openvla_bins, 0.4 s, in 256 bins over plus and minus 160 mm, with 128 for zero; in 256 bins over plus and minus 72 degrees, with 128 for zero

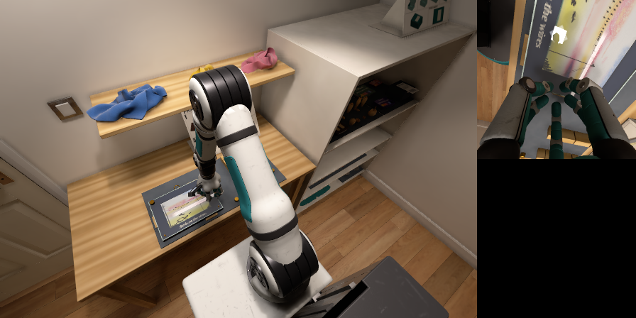R -128 159 963, -1 64 76, 5 -76 64, 28, tips 0 -22 147, 21 -6 146, 13 18 147, -13 18 147, -21 -7 146. Base. Head -32 50. Camera 911, 0 -64 -77

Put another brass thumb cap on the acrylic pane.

207 122 133 128 95 88 46 128 128 128 128 128 128 128 128 128 128 128 128 128 128 128 128 128 128 128 128
